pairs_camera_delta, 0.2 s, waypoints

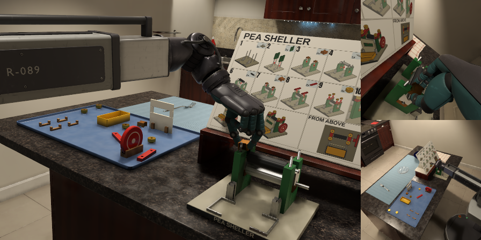R 150 48 734, 9 96 25, 82 7 -57, 17, tips 15 25 122, 24 57 122, 6 57 124, -8 29 70, -16 29 62. Base. Camera 381, 7 -95 -29

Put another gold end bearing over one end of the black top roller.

position x=+3 y=+3 z=+1 rotation rx=+1.0 ry=-2.3 rz=+7.8 grip=-15 thumb thumb_x=+3 thumb_y=+30 thumb_z=-11 index index_x=-2 index_y=-10 index_z=-3 middle middle_x=-1 middle_y=-13 middle_z=-6 ring ring_x=+0 ring_y=+0 ring_z=-2 little little_x=+1 little_y=+0 little_z=+2 | base forward=+0 left=+0 turn_left=+0.0
